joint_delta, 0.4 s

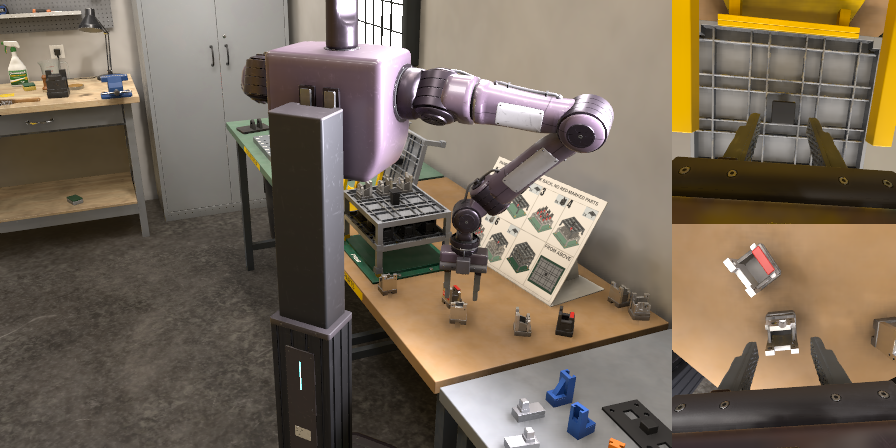R joints 54 88 -127 134 -24 -43 -89, 130 -286 79, 0 0 -100, 29 -96 0, 56. L joints 74 40 -118 58 11 19 89, 724 219 186, 66 -57 -49, 65 76 0, 50. Torso joints 924. Base. Camera -1256 -723 906, 79 45 -41, 49 -87 -2

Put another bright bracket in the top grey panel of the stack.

R416438545441554499493500 L500500500499500500500500 B500500500
